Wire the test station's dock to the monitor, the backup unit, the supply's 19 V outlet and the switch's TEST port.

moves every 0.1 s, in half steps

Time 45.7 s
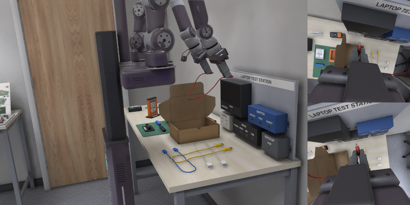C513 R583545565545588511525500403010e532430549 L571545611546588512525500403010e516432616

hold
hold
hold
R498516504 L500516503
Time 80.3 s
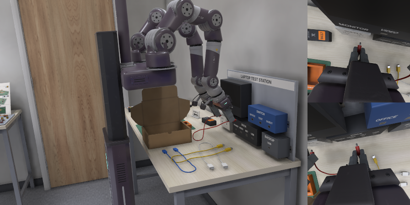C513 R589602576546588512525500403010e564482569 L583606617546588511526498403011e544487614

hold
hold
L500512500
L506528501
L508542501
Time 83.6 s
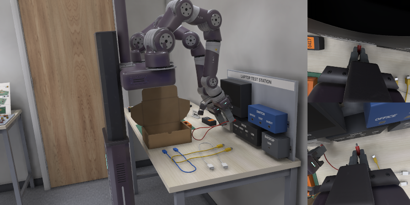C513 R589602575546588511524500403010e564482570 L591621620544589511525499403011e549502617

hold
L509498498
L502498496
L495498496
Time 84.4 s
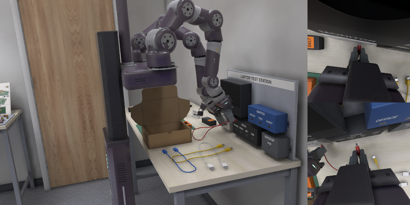C513 R589602576546588511524500403010e564482570 L590621620546588511526499403010e548502616

L499498496
L506498498
L513498500
L517498500
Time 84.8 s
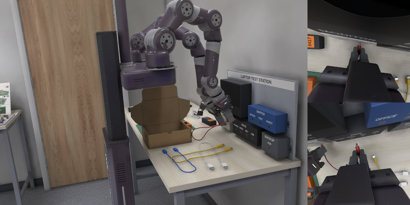C513 R589602576546588511524500403010e564482570 L590621620545588511526499403010e548502616

L518498501
L517498500
hold
hold
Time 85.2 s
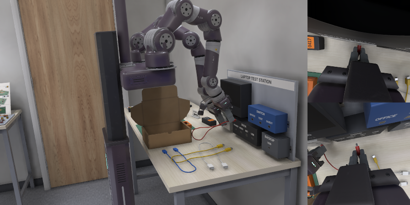C513 R589602576546588511524500403010e564482570 L591621620544589511526499403010e549502616

L520498500500500493500
L521498502500500490500
L523496500501502494500
L523494500500500503500
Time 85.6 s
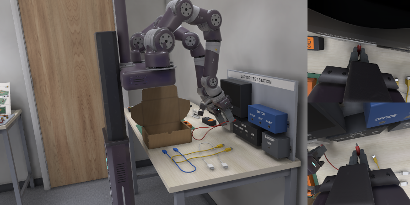C513 R589602575546588511524500403010e564482570 L591621620545588511525499403010e549503616

L524492502498500507500
L526492501496502505500
L526494501501500494500
L526496501502500483500
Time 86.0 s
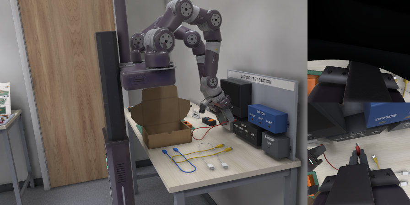C513 R589602575546588511524500403010e564482570 L591621620539591510526500403011e551501617

L526496501502500483500
hold
hold
L521492502500502500500
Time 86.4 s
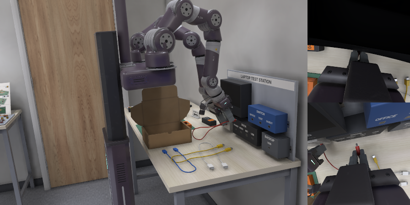C513 R589602576546588511524500403010e564482570 L592621620543590511526499403011e550502617

L523490500496502505500
hold
L523492500501500492500
L516492498
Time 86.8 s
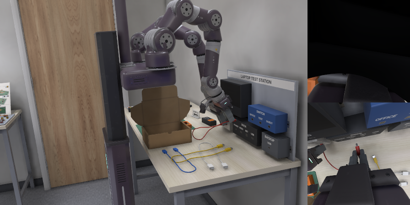C513 R589602576546588511524500403010e564482570 L592621620538592509525499403011e551501618

L510492497
L504492495501500492500
L498494494501500492500
L495494494
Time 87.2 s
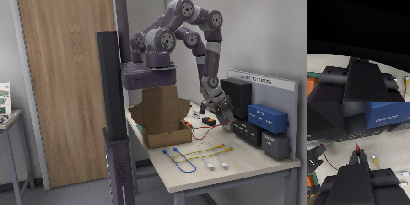C513 R589602576546588511524500403010e564482570 L592621620542590511526499403011e550502617

hold
hold
L496494495
L499494496500502500513
hold
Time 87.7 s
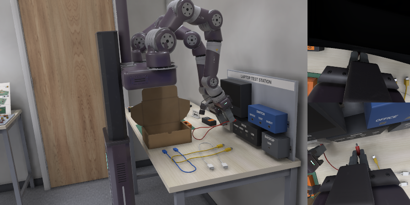C513 R589602576546588511524500403010e564482570 L592621620543590511526499403010e549502617

hold
hold
R500500503 L497496500
R497502520 L490480500
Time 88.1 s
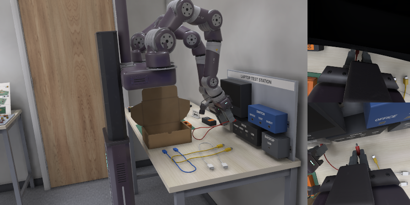C513 R589602576546588511524500403010e564482570 L592620619543590511525499403024e549501616

R495506536 L482462499
R493510550 L471442502499500498500
R492510556 L462430506499500498504
R493510553 L457422513
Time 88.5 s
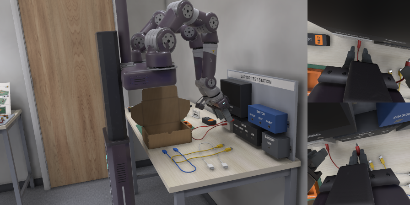C513 R588604585546588511524500403010e560484578 L587609620544589510525498403027e546490617

R493508548 L453420521502500499500
R495506539 L455426524
R497504530 L458436524502498499504
R496502515 L464446522
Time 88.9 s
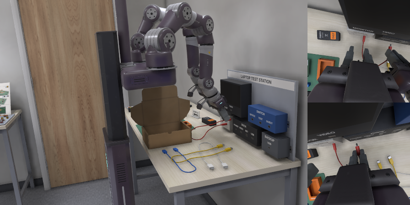C513 R587606594546588511524500403010e557486584 L577593624545589510525498403032e539474620

L470454520
R499498498 L476462515502500499500
L481472512
L489484506
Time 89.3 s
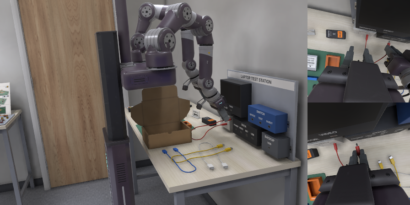C513 R587606595546588511524500403010e557486584 L573586627546588511525499403032e534466623

hold
hold
hold
hold
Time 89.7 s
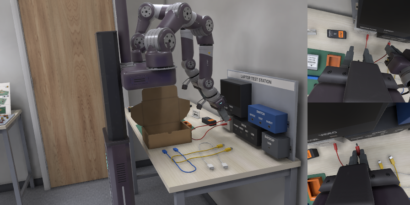C513 R587606595546588511524500403010e557486584 L572585628545588511525499403032e534465623

hold
hold
R499498498
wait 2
R502514499
R504530499
R506542501
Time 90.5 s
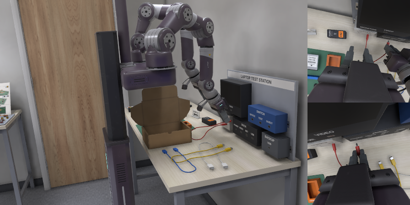C513 R588610594545588511524500403010e558490584 L572585628546588511525499403032e534465623

R508546504502500499500
R508544504
R511534504
R514522505
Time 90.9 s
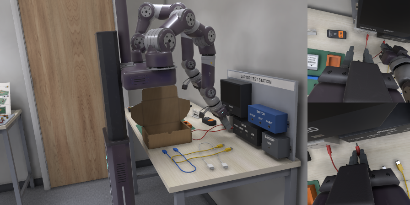C513 R590618595546588512524500403010e559499585 L572585628545588511525499403032e534465623

R515512504
R514504502
R511500502
R510498503
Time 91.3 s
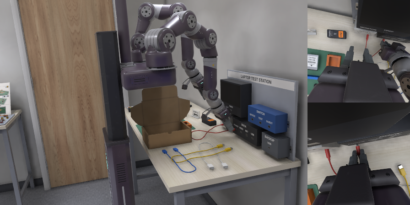C513 R593621596546588512525500403011e561501584 L572585628546588511525499403032e534465623

R512496503
R518496504
R522496506
hold
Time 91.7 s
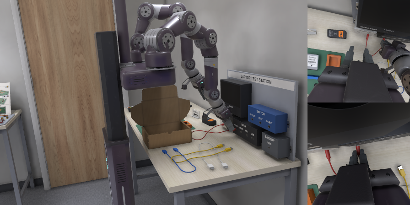C513 R594621596544589511525500403010e561501583 L571585628546588511525499403032e534465623

R519496506
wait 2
R512496503
R504496502
R497496500
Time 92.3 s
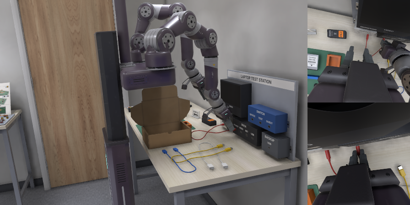C513 R594621596545589511525500403010e561501584 L572585628546588511525499403032e534465623

R492496499
R490498500
hold
R496500501
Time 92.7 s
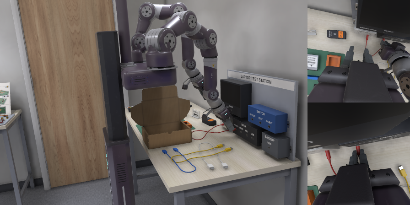C513 R594621596546588512524500403010e560502584 L572585628545588511525499403032e534465623

R498500501
R504498502
R508498504
R514498505
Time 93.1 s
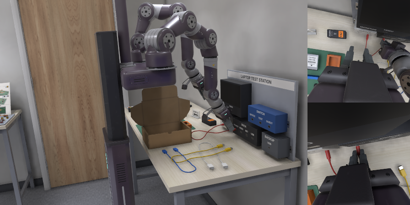C513 R594621597545588511524500403010e561502584 L572585628546588511525499403032e534465623

R518498507
hold
R518496507
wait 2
R514496505
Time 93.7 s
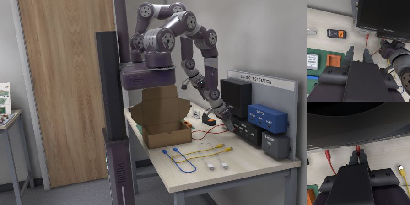C513 R594621597544589511525500403010e561502584 L571585628546588511525499403032e534465623

R511494504
R505494504
R501494502
hold
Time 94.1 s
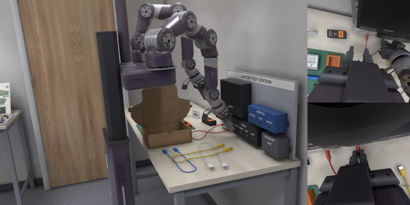C513 R594621597545589511524500403010e561501584 L572585628546588511525499403032e534465623

hold
hold
R501496502502500499509
hold
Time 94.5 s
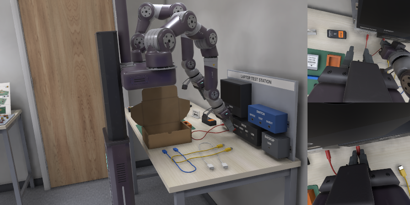C513 R594621597545589512524500403010e561501584 L572585628546588511525499403032e534465623

hold
R501496502500500497509
R504496502
hold
R507496502
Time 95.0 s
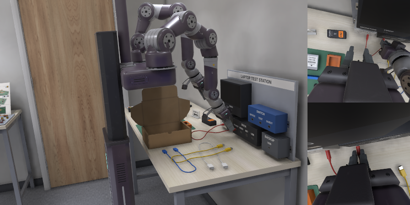C513 R594621597545588512524500403011e561501584 L572585628546588511525499403032e534465623

R508496501
R510496503
R511496504
R511496504500500497509
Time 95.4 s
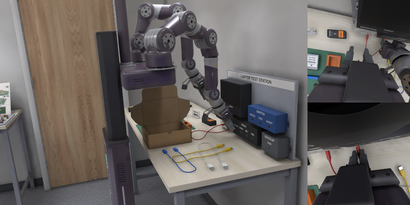C513 R595621597545589512524500403012e561501584 L572585628546588511525499403032e534465623

R512498503
R510498503
hold
hold
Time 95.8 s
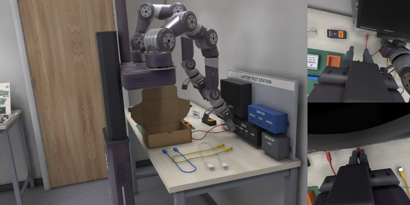C513 R596621597545588511524500403012e562501584 L572585628545588511525499403032e534465623

hold
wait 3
R503496500502500499490
hold
hold
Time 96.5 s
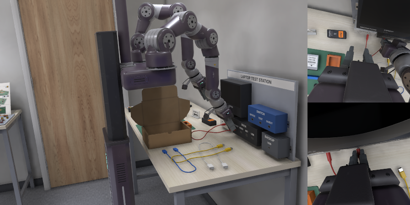C513 R596621597545588512525501403010e562501583 L572585628546588511525499403032e534465623

hold
R504496502
R507496502
R510496503
R512496503
hold
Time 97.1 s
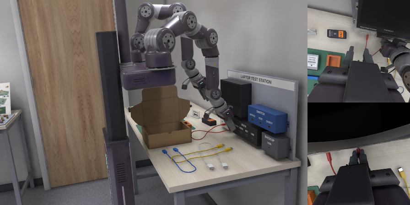C513 R596621597544589512525501403010e562501583 L572585628546588511525499403032e534465623

hold
R516496505501500492500
R519496506503500490500
R522494506502500496500
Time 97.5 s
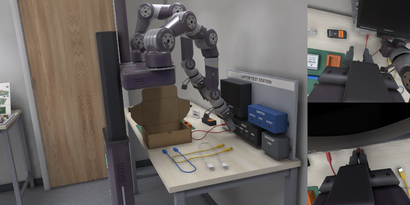C513 R596621597545588512525500403010e562502583 L572585628546588511525499403032e534465623

R522492506500502503500
R525492506499502506500
R526494508500502503500
R528496507502500493500
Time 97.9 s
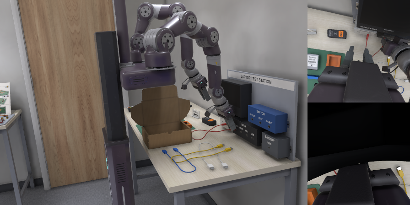C513 R596620597539592510525500403010e564500583 L571585628546588511525499403032e534465623

R528496507505500484500
R526496508505502484500
hold
hold
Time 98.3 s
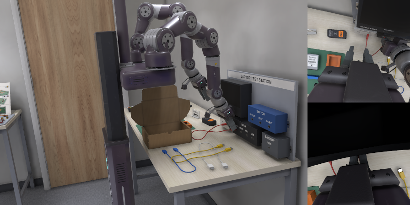C513 R597621597543590511525500403010e563501583 L571585628546588511525499403032e534465623

hold
R522496506500500500500
R524496505499500506500
hold
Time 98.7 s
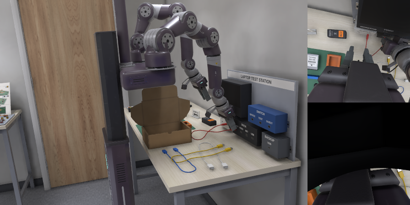C513 R597621597539592511525500403010e564500582 L571585628546588511525499403032e534465623

R522496506501502492500
R516494505
R510494503503502490500
R503494500
